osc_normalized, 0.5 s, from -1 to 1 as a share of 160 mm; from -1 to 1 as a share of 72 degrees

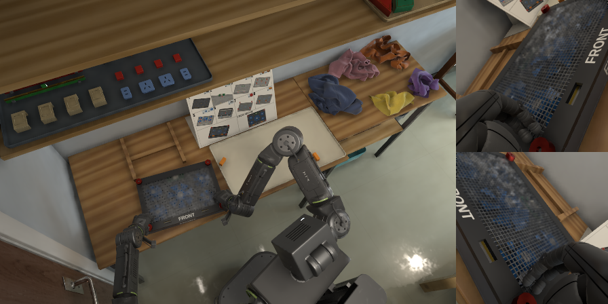R 426 -49 54, -1 0 -100, 100 -8 -1, 34, tips 13 17 104, 20 63 105, 5 63 105, -8 35 51, -18 33 47. L 561 227 53, 0 1 -100, -61 79 1, 34, tips 12 -16 105, 20 -63 105, 5 -63 105, -8 -35 50, -18 -34 45. Base. Camera 126 281 1362, 31 -35 -88, -70 -71 4

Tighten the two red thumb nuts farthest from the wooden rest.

[-0.006, -0.007, -0.004, -0.001, 0.001, 0.693, 0.12, -0.007, -0.004, 0.000, 0.000, 0.000, 0.000, 0.000, 0.000, 0.000, 0.000, -0.001, 0.015, 0.000, -0.002, 0.019, -0.001, -0.006, -0.003, -0.002, 0.001, 0.547, 0.12, 0.000, 0.000, 0.000, 0.000, 0.000, 0.000, 0.000, 0.000, 0.000, 0.001, 0.004, 0.018, -0.001, 0.002, 0.008, 0.000, 0.000, 0.000]
